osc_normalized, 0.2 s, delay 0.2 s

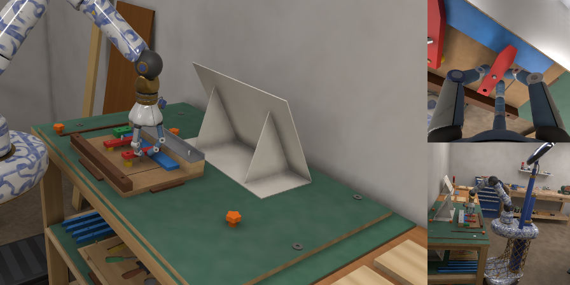R 444 -158 68, -1 6 -100, -2 -100 -6, 25, tips 0 -26 147, 12 12 144, -14 12 144. Base. Camera -131 -1149 593, 59 70 -39, 78 -62 8

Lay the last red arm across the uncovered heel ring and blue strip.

[0.000, 0.000, -0.030, 0.000, 0.000, 0.000, 0.86, 0.000, 0.000, 0.000, 0.000, 0.000, 0.000, 0.000, 0.000, 0.000, 0.000, 0.000, 0.000]
